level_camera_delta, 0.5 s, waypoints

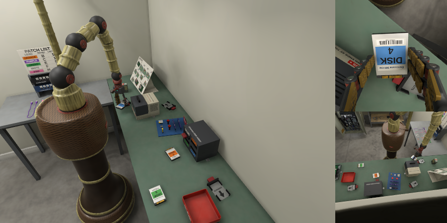R -436 951 1395, 0 100 -2, -88 1 47, 69. Base. Camera 1036, -1 60 80, 100 2 0

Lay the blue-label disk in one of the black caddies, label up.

R486505628501402501489
